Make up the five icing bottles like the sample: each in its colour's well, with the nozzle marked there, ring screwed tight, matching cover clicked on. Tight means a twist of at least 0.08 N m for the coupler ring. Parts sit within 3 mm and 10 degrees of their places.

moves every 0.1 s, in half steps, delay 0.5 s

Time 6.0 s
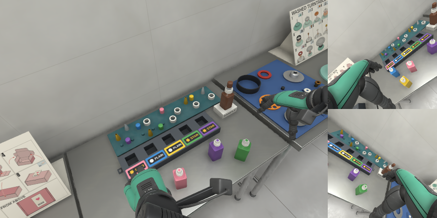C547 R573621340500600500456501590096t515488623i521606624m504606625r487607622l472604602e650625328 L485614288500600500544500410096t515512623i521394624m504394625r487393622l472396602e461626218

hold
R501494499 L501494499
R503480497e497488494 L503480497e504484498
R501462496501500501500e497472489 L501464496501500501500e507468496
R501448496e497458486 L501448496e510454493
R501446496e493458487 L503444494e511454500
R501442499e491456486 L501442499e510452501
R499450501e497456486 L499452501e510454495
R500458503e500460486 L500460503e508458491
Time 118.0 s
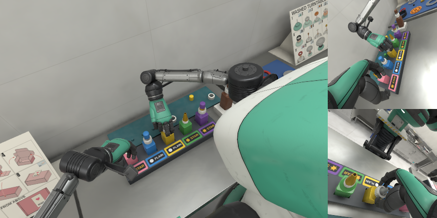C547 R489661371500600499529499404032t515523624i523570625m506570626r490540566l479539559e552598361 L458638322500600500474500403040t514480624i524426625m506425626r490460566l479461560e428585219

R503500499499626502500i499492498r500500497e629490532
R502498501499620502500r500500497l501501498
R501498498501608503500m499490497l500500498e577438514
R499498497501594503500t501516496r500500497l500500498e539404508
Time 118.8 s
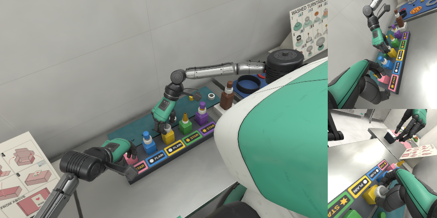C547 R489661371502600500423501437027t515525624i524567625m507568625r490540562l479540556e585596373 L458638322500600500474500403040t514480624i524426625m506425626r490460566l479461560e428585218

R501500498500564500500
R500500500500568500500r500501499l500501499
R499500502500570500500
R500500500500582500500
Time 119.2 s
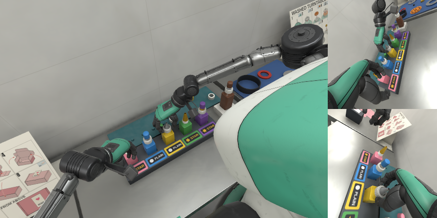C547 R489661370501600500401501490027t515525624i524567625m506568625r490541559l479540553e590578374 L458638322500600500474500403040t514480624i524426625m506425626r490460566l479461560e428585219

R498500499500604500500r500501499e446522497
R498500499500620500500
R498500499501626498500e398522481
R498500499501626498500
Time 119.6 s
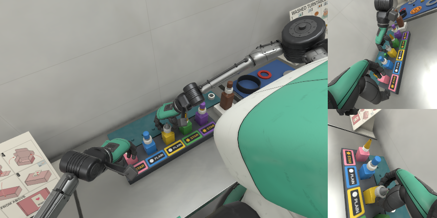C547 R490661370501600499406501533027t515525624i524567625m506568625r490541557l478541552e588575373 L458638322500600500474500403040t514480624i524426625m506425626r490460566l479461560e428585219

R498500499501626498500e400536466
R500500500501616498500
R501498498499594497500
R502500497499562497500
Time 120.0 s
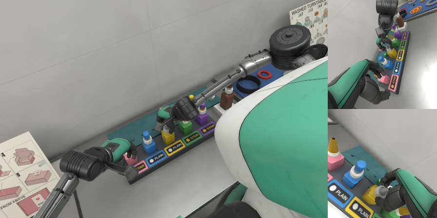C547 R490661371500600499448501585027t515525624i524567625m506568625r490542556l478542551e579580373 L458638322500600500474500403040t514480624i524426625m506425626r490460566l479461560e428585219

R501500498499530497500
hold
hold
R501498498500498500500t500510498i499496499m500494498
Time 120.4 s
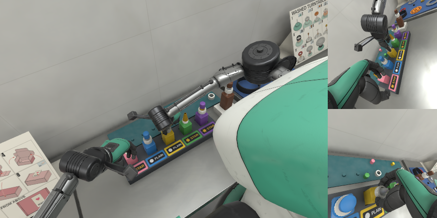C547 R489661371499600500531500595027t515525624i524567625m506568625r490542556l478542551e560587367 L458638322500600500474500403040t514480624i524426625m506425626r490460566l479461560e428585219

R499498497500492500500t500503500i500499500m500498500e499490502
R498498499500472500500t500499500i500501500m500501500e517482510
R500500500500444500500t500499500i500501500m500501500
R502498501499412502500t500499500i500502500m500502500e561468530
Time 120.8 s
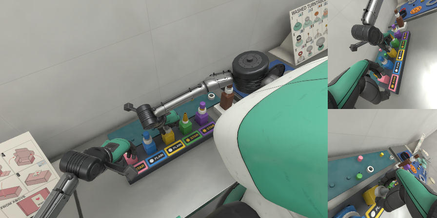C547 R489661371501600500556500583027t515525624i524567625m506568625r490542556l478542551e555591364 L458638322500600500474500403040t514480624i524426625m506425626r490460566l479461560e428585219

R503500499499390502500t500498500i500502500m500502500
R503498499500378500500t500495500i500505500m500506500r500499501l500499501e596462534
R503500499500374500500i500505500r500497503l500500503e601466528
R503498499499374502500t500497500r500498506l500499504
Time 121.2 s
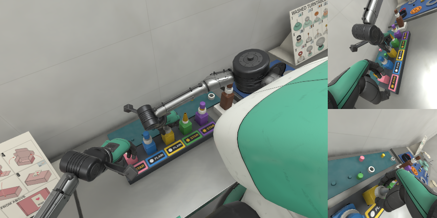C547 R489661370501600500549500587030t515524625i524568625m506569626r490542556l478542551e556589365 L458638322500600500474500403040t514480624i524426625m506425626r490460566l479461560e428585219

R503498499499378502500l501497504e590476512
R502498501499396502500r500500503l501498504
R500498500499416502500r500500502l501499504e529462498
R499500502499428502500r500500502
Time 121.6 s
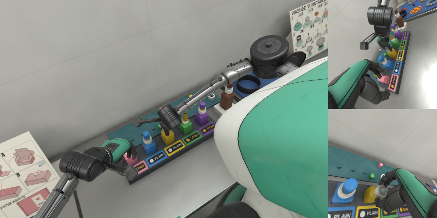C547 R489662370501600499480501598035t515521625i524571625m506572626r490542556l478541551e570583371 L458638322500600500474500403040t514480624i524426625m506425626r490460566l479461560e428585219

R499498502499432502500r500500502
R498496503499440502500r500500502l500500501e504500500
R497496505499446502500r500500502e519540506
R500500504499448502500e525576509
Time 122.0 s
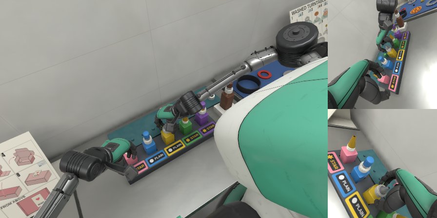C547 R490662370502600500414502551042t515518625i524575625m506575626r490540562l479539556e587577374 L458638322500600500474500403040t514480624i524426625m506425626r490460566l479461560e428585218

R502500504499446502500e522588506
R502500501500432500500e503598499
R499498502500414500500e477602492
R499500502500400500500
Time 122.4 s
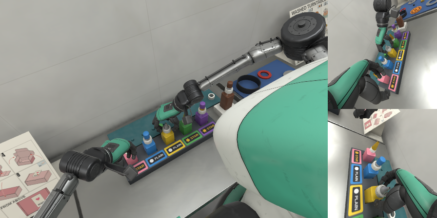C547 R490661370501600500400501506042t515518625i524575625m506575626r490540565l479539559e587572373 L458638322500600500474500403040t514480624i524426625m506425626r490460566l479461560e428585219

R499502502500388500500
R497500501500378500500
R497500498500374500500
R497498498500380500500e364482452
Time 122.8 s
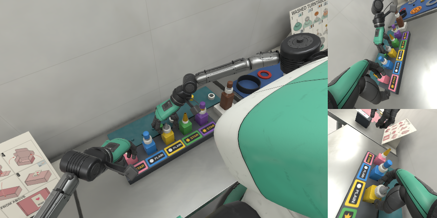C547 R490661371501600500406501466042t515518625i524575625m506575626r490540566l479539560e591589374 L458638322500600500474500403040t514480624i524426625m506425626r490460566l479461560e428585219

R498498499503400499500
R499496502504428498500t500504500i500497500m500495499
R499498502504464498500t500505500i500496500m500494499
Rt500505500i500496500
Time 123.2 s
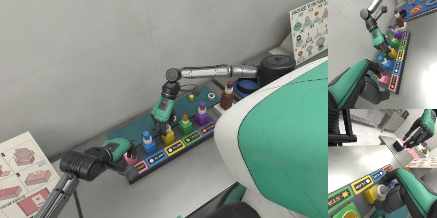C547 R490661371500600499456500410042t515518625i524575625m506575626r490540566l479539560e575600371 L458638322500600500474500403040t514480624i524426625m506425626r490460566l479461560e428585219

Rt500505500i500496500m500495500
R502500501503508499500t500505500i500496500
R500500500503530499500t500501500i500501500m501500500
R502500501501560498500t500507498i500498499m500498499r500501499l500500499e561502535
